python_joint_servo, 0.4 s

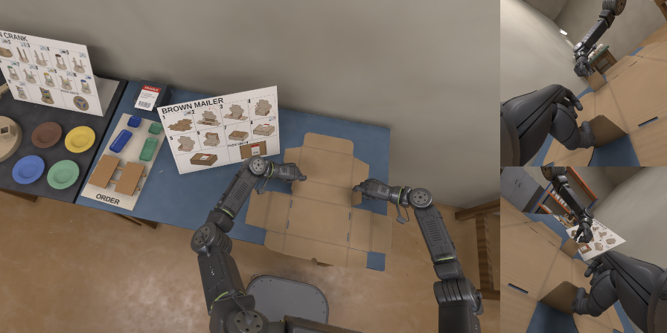R joints 38 30 -41 66 106 -60 -81, 559 -116 71, 9 42 -91, 19 89 42, 13, tips 15 23 87, 14 61 91, 5 37 62, -8 34 55, -18 33 50. L joints 38 31 -41 65 107 -61 -81, 558 121 71, 9 -42 -91, -19 89 -42, 13, tips 15 -23 87, 14 -61 91, 5 -37 62, -9 -34 56, -18 -33 50. Torso joints 784. Base. Camera 191 230 1098, 35 7 -93, 21 -98 1
right.servo_j([0.661, 0.528, -0.724, 1.145, 1.855, -1.053, -1.406])
right.gripper.move(0.013)
right.move_thumb(0.015, 0.023, 0.087)
right.move_index(0.014, 0.061, 0.091)
right.move_middle(0.005, 0.037, 0.062)
right.move_ring(-0.008, 0.034, 0.055)
right.move_little(-0.018, 0.033, 0.050)
left.servo_j([0.664, 0.533, -0.722, 1.134, 1.865, -1.068, -1.418])
left.gripper.move(0.013)
left.move_thumb(0.015, -0.023, 0.087)
left.move_index(0.014, -0.061, 0.091)
left.move_middle(0.005, -0.037, 0.062)
left.move_ring(-0.009, -0.034, 0.056)
left.move_little(-0.018, -0.033, 0.050)
torso.move(0.784)
base.move(0.000, 0.000, 0.000)

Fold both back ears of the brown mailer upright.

right.servo_j([0.681, 0.430, -0.804, 1.131, 1.744, -0.962, -1.325])
right.gripper.move(0.019)
right.move_thumb(0.014, 0.017, 0.092)
right.move_little(-0.017, 0.033, 0.050)
left.servo_j([0.680, 0.437, -0.800, 1.132, 1.744, -0.974, -1.323])
left.gripper.move(0.019)
left.move_thumb(0.014, -0.017, 0.092)
left.move_middle(0.005, -0.037, 0.063)
left.move_little(-0.017, -0.033, 0.050)
